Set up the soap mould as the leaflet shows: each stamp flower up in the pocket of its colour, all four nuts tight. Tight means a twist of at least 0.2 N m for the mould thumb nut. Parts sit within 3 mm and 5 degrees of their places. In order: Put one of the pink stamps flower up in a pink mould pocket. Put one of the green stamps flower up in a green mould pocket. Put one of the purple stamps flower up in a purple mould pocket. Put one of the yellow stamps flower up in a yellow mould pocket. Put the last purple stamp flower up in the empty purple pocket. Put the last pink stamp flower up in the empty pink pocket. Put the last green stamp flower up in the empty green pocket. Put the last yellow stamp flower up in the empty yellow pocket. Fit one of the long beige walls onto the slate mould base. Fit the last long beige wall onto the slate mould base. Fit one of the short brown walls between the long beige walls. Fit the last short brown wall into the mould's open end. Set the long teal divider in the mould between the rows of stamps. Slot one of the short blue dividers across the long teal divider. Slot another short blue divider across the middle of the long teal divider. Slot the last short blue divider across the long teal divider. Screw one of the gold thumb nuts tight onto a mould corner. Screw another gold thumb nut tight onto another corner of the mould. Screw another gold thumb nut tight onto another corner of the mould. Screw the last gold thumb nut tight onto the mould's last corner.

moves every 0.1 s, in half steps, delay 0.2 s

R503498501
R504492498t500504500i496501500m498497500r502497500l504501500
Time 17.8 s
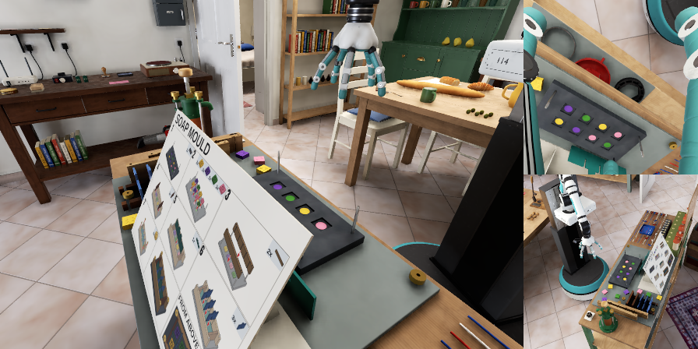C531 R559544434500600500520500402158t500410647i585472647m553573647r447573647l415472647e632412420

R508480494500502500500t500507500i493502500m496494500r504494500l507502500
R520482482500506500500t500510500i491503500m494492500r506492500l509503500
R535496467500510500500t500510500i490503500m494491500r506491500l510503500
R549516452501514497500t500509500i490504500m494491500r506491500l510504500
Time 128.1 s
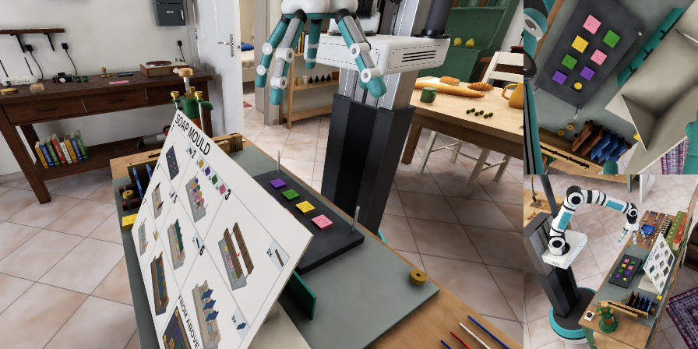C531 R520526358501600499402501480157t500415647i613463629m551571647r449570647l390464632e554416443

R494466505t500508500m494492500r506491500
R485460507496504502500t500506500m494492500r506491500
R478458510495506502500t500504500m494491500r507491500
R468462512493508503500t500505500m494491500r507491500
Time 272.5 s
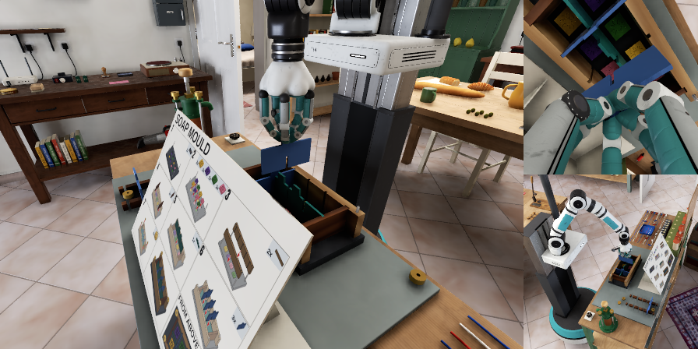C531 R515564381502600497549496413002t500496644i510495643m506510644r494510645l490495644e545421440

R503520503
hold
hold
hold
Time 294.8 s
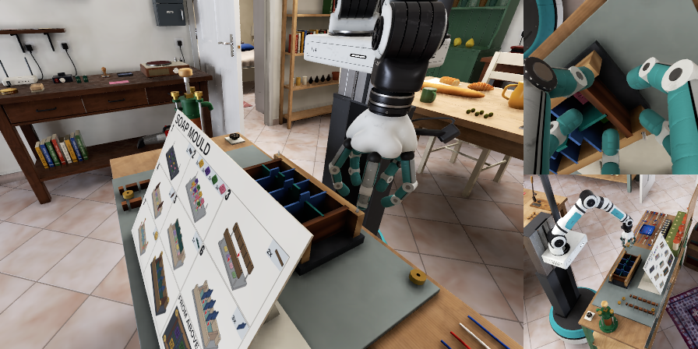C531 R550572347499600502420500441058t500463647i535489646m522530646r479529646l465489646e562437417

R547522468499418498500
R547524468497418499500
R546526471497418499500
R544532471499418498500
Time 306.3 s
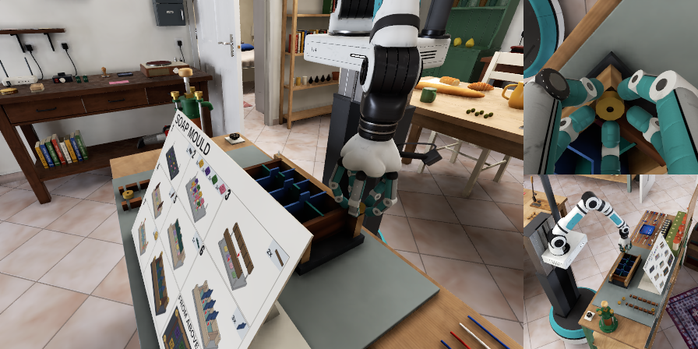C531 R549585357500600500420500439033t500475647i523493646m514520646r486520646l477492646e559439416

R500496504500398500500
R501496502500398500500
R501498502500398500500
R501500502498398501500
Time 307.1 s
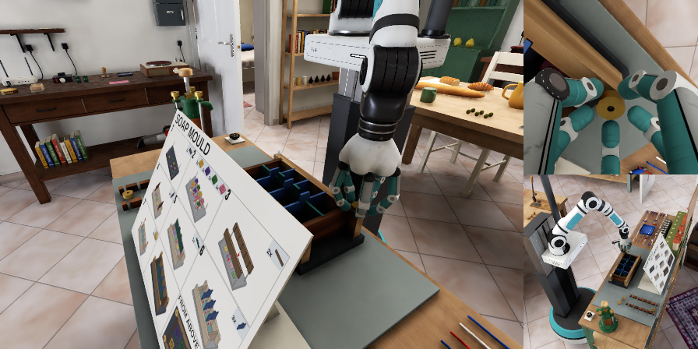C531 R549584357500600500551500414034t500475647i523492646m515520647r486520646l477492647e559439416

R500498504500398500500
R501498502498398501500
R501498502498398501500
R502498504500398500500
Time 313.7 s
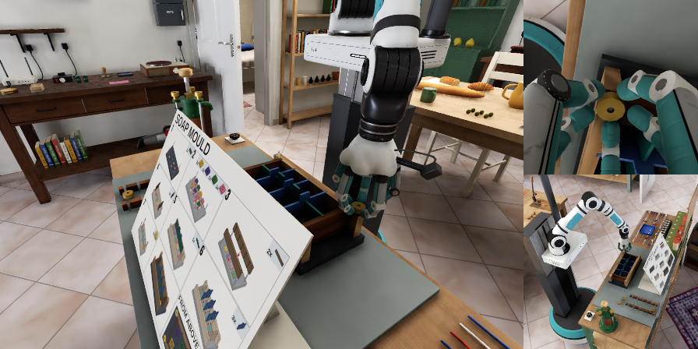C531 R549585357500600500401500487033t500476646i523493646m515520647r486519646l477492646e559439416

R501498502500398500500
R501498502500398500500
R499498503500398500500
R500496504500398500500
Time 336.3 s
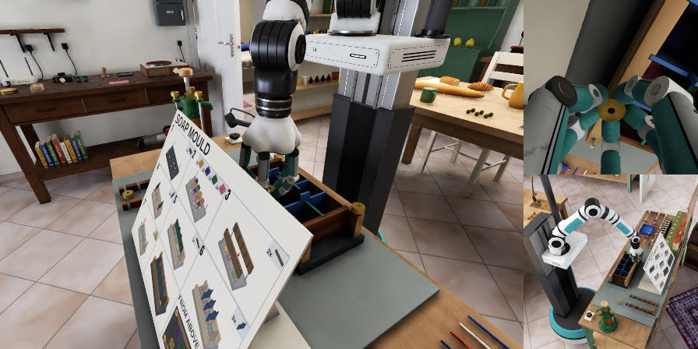C531 R507577356497600496599504516020t500483646i518494646m511515647r490514646l483494647e540440422

R544504447504428498500
R537504455503436497500
R530504465503446497500
R522504477502458499500
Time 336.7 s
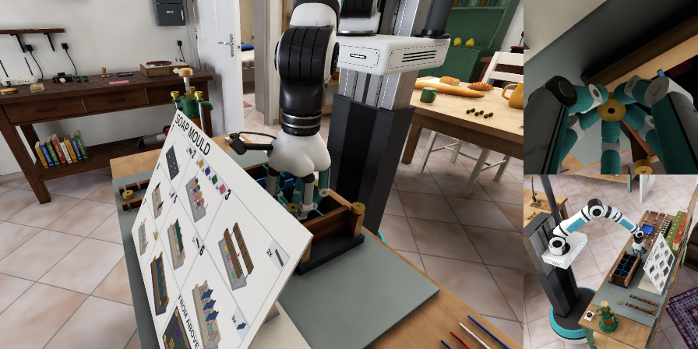C531 R517579343499600500574501568020t500483646i518494646m511515647r490514646l483494647e544447415

R514500487500472500500
R506498495499486498500
Rl519508488
hold
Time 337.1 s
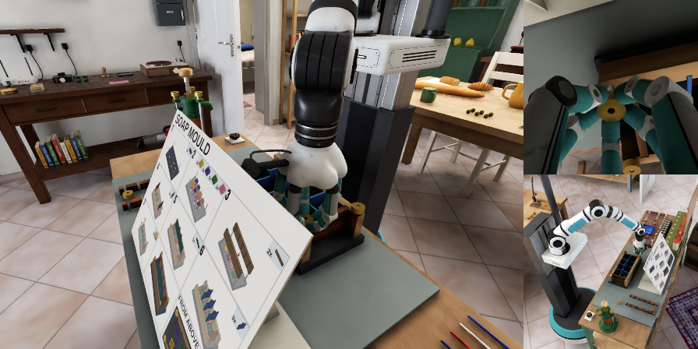C531 R520579340500600500560500580020t500483646i518494646m511515647r490514646l483494647e545450413

hold
R501502502
R501508502
R501508502
R500506504
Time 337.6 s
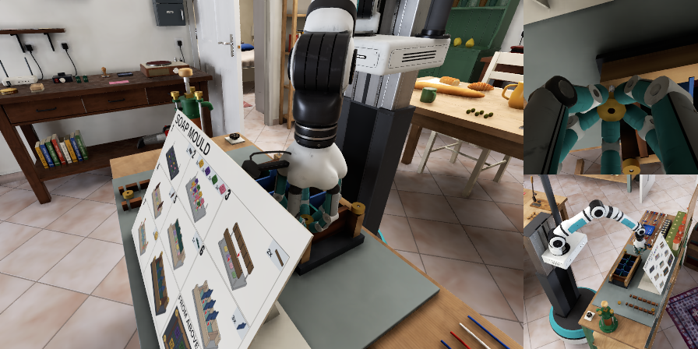C531 R520581340500600500560500580020t500483646i518494646m511515647r490514646l483495647e545450412

R500506504
R502506504
R501504502
R501504502
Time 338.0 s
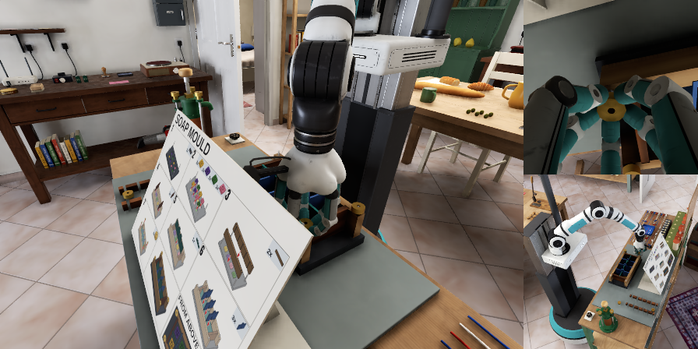C531 R519582340500600500560500580020t500483646i518494646m511515647r490514646l483495647e545452412

hold
hold
hold
R501500502
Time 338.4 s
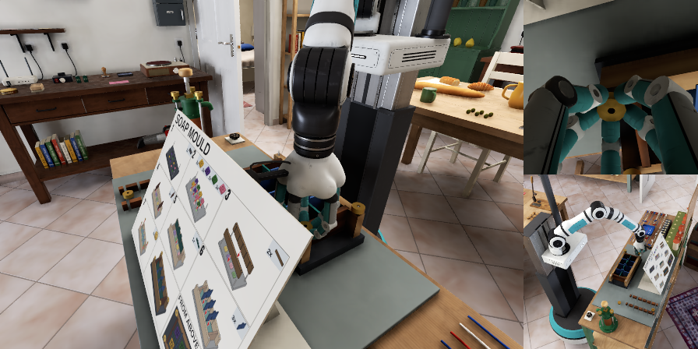C531 R520583340500600500560500580020t500483646i518494646m511515647r490514646l483495647e545452412

R501504502500504500500
R502506504500512500500
R502506504500526500500
R501502502500556500500
R501498502500586500500
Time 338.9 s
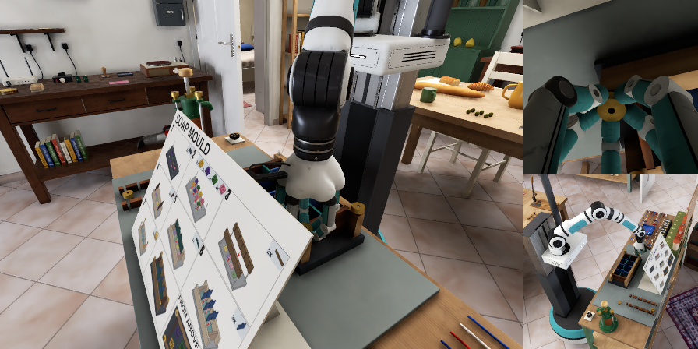C531 R519585340500600500572500569020t500483646i518494646m512515647r490514646l483495647e545453411

R502498504500600500500
R502498504500604500500
R502498504500604500500m485487488r510485490
R503498503500602500500
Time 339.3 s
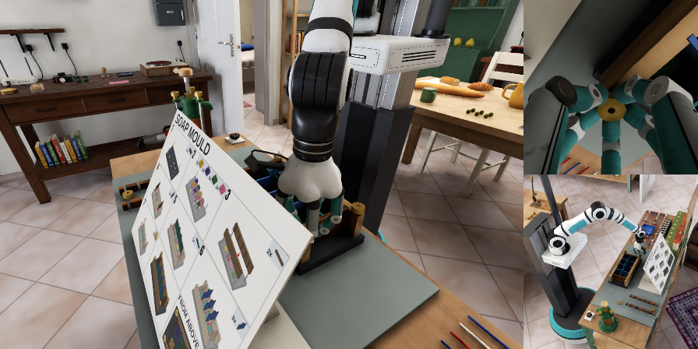C531 R519585340500600500600500501020t500483646i518494646m512515647r490514646l483495647e545453411

R503498503500602500500
R503498501500604500500
R503498501500604500500
R503498501500602500500
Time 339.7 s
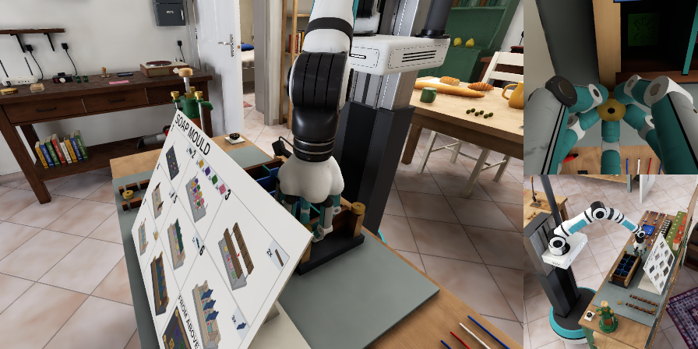C531 R519585340500600500578500438020t500482646i518494646m511515646r490514646l483495647e545453411

R503498501500602500500
R503498501499604498500
R503498501499604498500m485487490l519507488
R503498501500602500500
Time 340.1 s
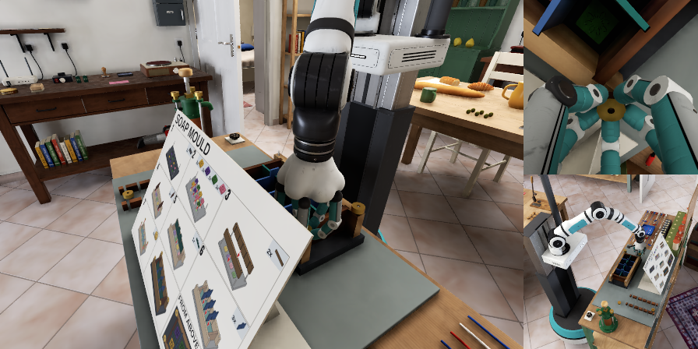C531 R519585340500600500502500400020t500482646i517494646m511515646r489514646l483495647e545453411

R503498501500602500500
R503498501497604499500
R503498501497604499500
R503498501500602500500
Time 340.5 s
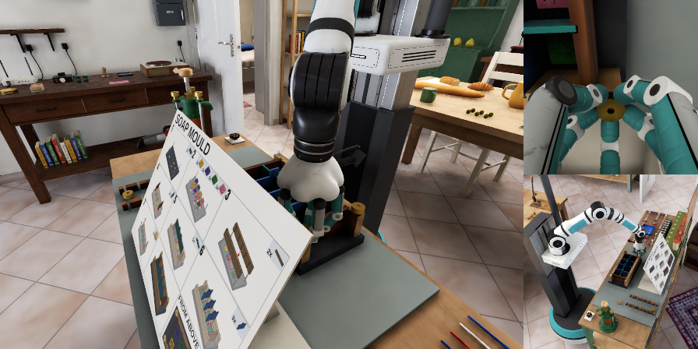C531 R519585340500600500439500421020t500483646i517494646m510515646r489514647l482494647e545453411

R503498501500602500500
R503498501500604500500
R501498502499604498500
R501498502497602499500
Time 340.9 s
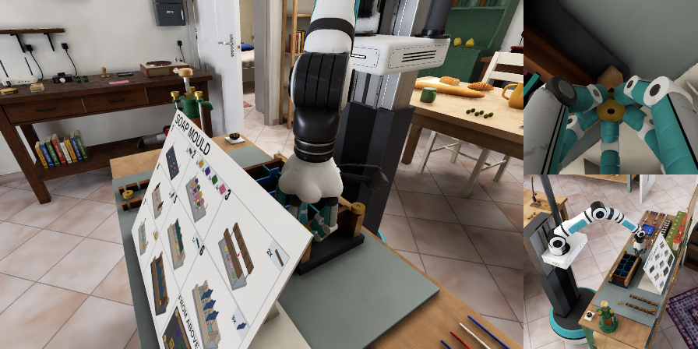C531 R519585340500600501401500487020t500483646i517495646m510516647r489514647l482495647e545453411

R501498502498602501500
R501498502500604500500
R501498502500604500500
R501498502500602500500
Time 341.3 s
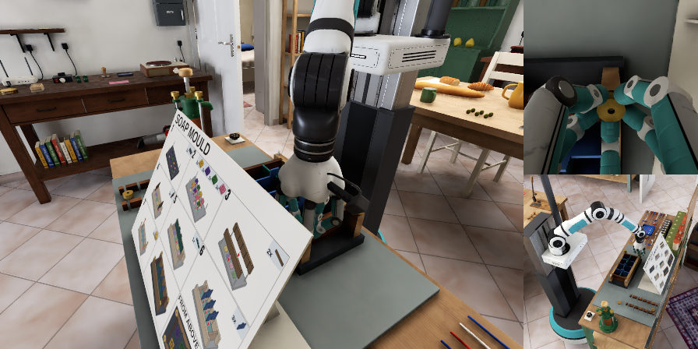C531 R519585340500600500427500568020t500483646i517495646m511516647r489514647l483495647e545453411

R501498502500602500500
R501498502498604501500
R501498502498584501500
R501498502500542500500i484502491m487486489
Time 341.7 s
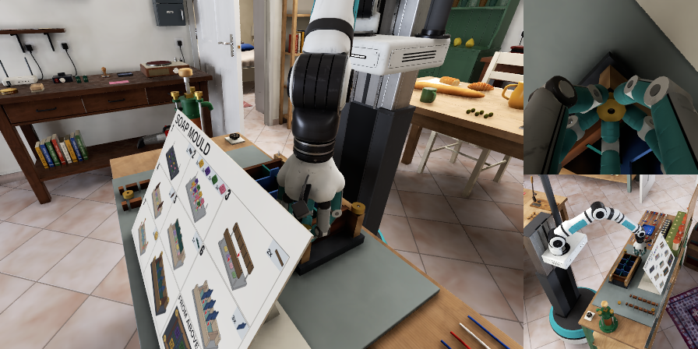C531 R519585340500600500486500599020t500483646i517495646m511516647r489514647l483495647e545453411

hold
hold
Rt500510495i487502493m489488492r509488492l516506491
R501496502500494500500t500504498i495501497m496495497r504495497l506502497
R501496502500482500500t500499500i501500500m500501500r500501500l499500500
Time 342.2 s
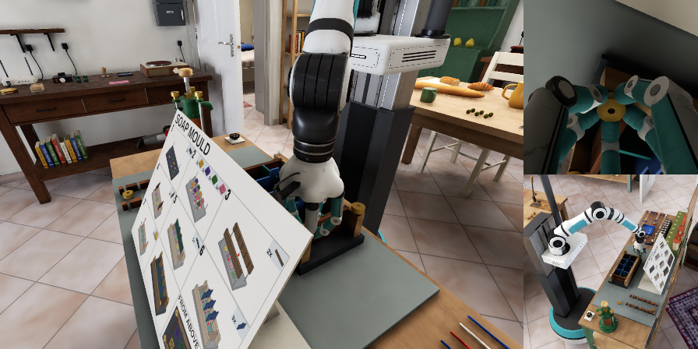C531 R519585340500600500505500600020t500483646i518494646m511515647r489514647l483495647e545453411

R501494502498468501500
R501494502498440501500t500499500i500499500m500501500r500501500
R502496504500412500500i500499499m501500499r500500499l500500499
R502498504500400500500t500497499i502498499m502501499r499502499l498499499
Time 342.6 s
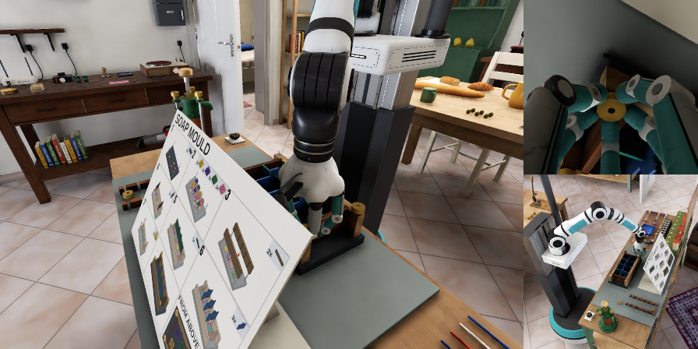C531 R519585340500600500486500599024t500481646i520495646m512517647r488516647l481494647e545453411

R501498502500398500500t500494499i505498500m504503499r498504499l494498500
R501498502500398500500t500494500m504503500r498505500
R502498504500398500500t500496501i503499501m502502500r498503500l496499500
R500498504500398500500t500499501
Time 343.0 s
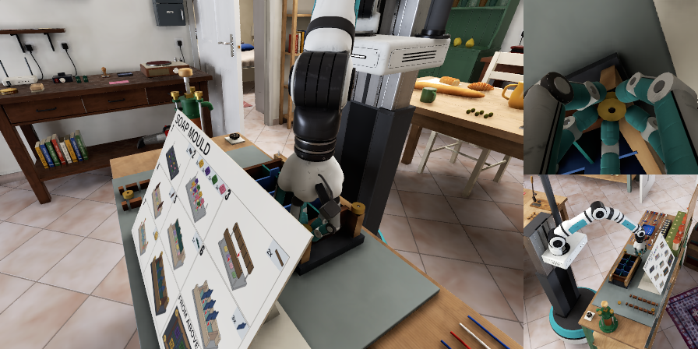C531 R520585340500600500422500563030t500477646i522493646m514519646r486518646l478493646e545453411

R499496503500398500500
R499498503500398500500
R501498502500398500500
R501498502500398500500
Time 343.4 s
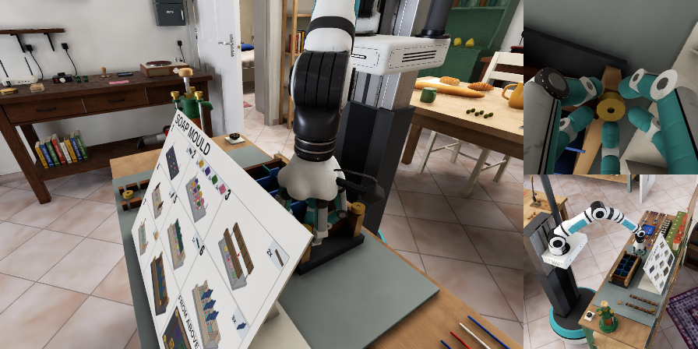C531 R519585340500600500402500481035t500475647i524492646m515520646r485520646l476492646e545453411

R501498502500398500500
R502498504500398500500
R502496504500398500500
R501496502500398500500
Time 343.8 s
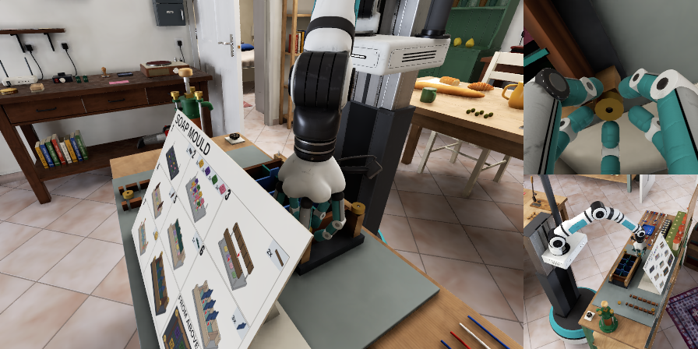C531 R519585340500600500436500423035t500475647i524492646m515520646r485520646l476492646e545453411

R501498502500398500500
R499498503500398500500
R500498504500398500500
R502498504500398500500
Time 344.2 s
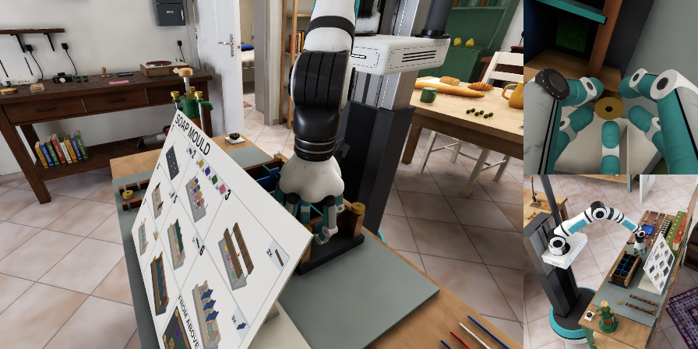C531 R519585340500600500517500402035t500475647i524492646m515520646r485520646l476492646e545453411

R501498502500398500500
R501498502500398500500
R501498502500398500500
R501496502498398501500
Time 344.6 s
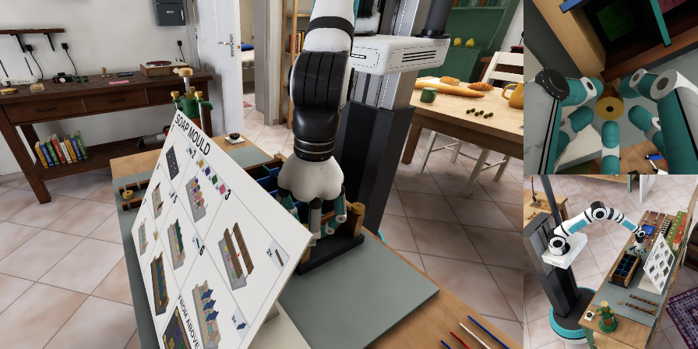C531 R519585340500600500581500442035t500475647i524492646m515520646r485520646l476492646e545453411

R502496504498398501500
R502496504500398500500
R501498502500398500500
R501498502500398500500
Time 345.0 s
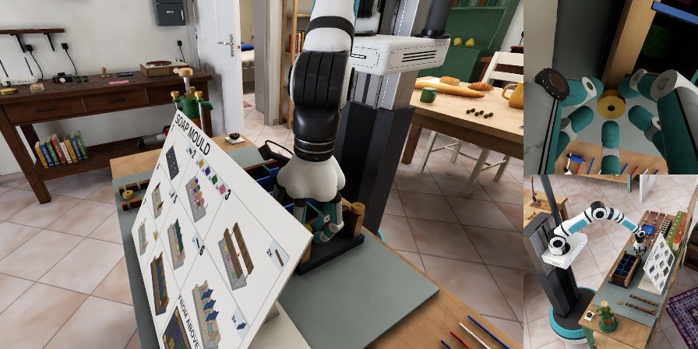C531 R520585340500600500599500516035t500475647i524492646m515520646r485520646l476492646e545453411

R500498504500398500500
R500498504498416501500
R501498502498458501500
hold
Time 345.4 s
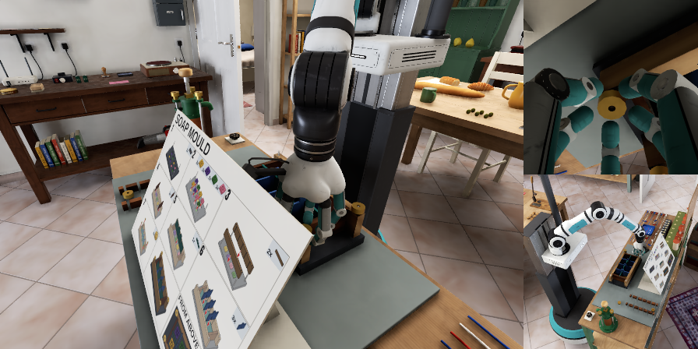C531 R520585340500600500568500573035t500475647i524492646m515520646r485520646l476492646e545453411

R501498502500500500500
hold
Rt500503500i497501500m498498500r502498500l503501500
R500498504500502500500t500505500i494502500m496495500r504495500l506502500
R502500504500508500500t500505500i496501500m494492500r506492500l509503500
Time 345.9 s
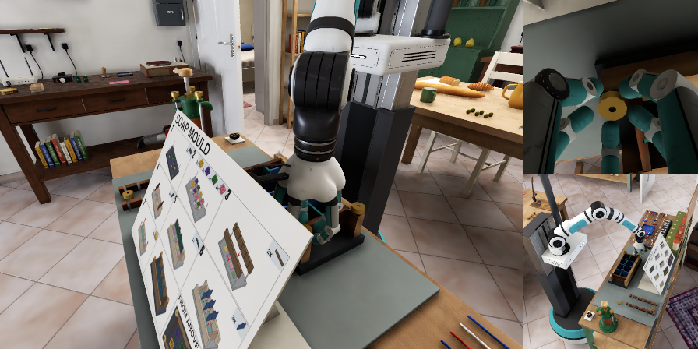C531 R520585340500600500560500580035t500475647i524492646m515520646r485520646l476492646e545453411

R502500504500516500500t500505500i495502500m497496500r503496500l505501500
R502498504500536500500t500505500i499500500m497496500r503496500l505501500
R501498502500570500500t500504498i494502497m496496497r503496497l505501497
R501500502500594500500t500507496i490504494m493492494r506492494l510503494
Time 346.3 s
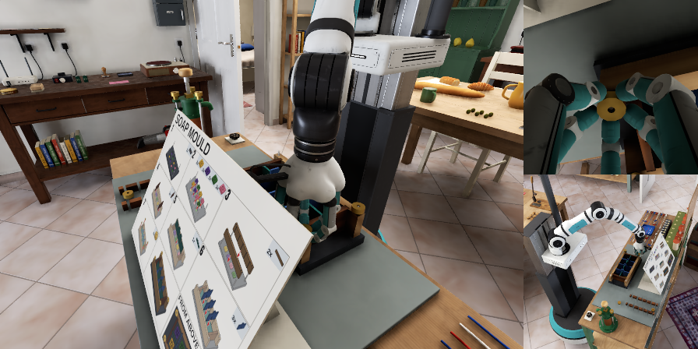C531 R520585340500600500571500570023t500480647i520493647m512516647r489515647l481494647e545453411

R502500504500602500500t500510494i485505492m490488491r508488491l514504491
R502498504500602500500t500511493i485505491m489487490r509488491l516505490
R502496504500602500500t500512493i483505491m489486490r510487491l517505490
R502496504500604500500i484505491m489487490
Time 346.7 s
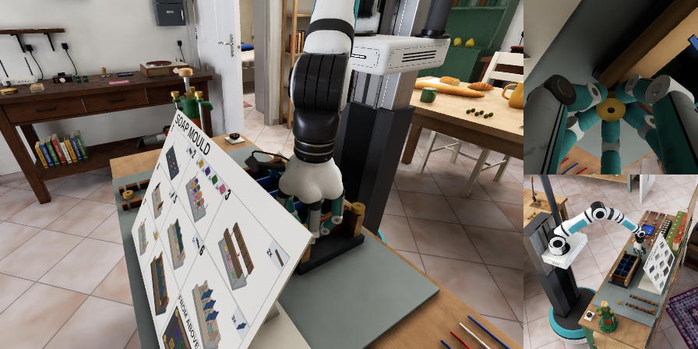C531 R520585340500600500600500504020t500481646i518494646m511514646r490513646l483495646e545453411

R502496504500604500500l517504490
R502496504500602500500
R502496504500602500500
R502496504500602500500
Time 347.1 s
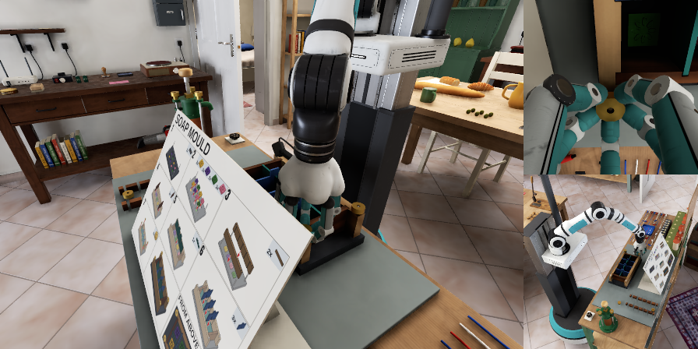C531 R519585340500600500574500432020t500481646i518494646m511514646r490513646l482495646e545453411

R502496504500604500500
R502496504500604500500
R502496504500602500500
R503496503499602498500
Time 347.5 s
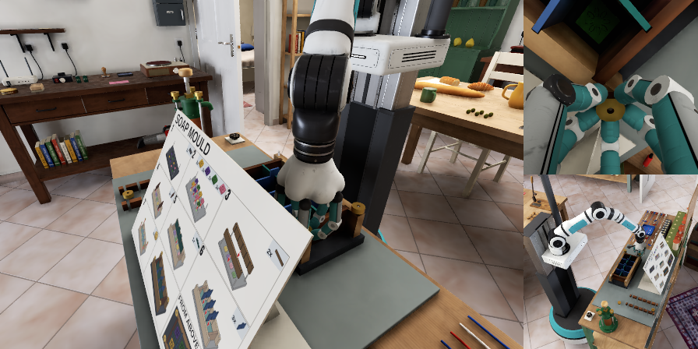C531 R519586340500600500514500401020t500481646i518494646m511514646r489513646l482495646e545453411

R503496503499604498500
R503496503500604500500m489488491r511488491l518503490
R503496503500602500500
R503496503500602500500
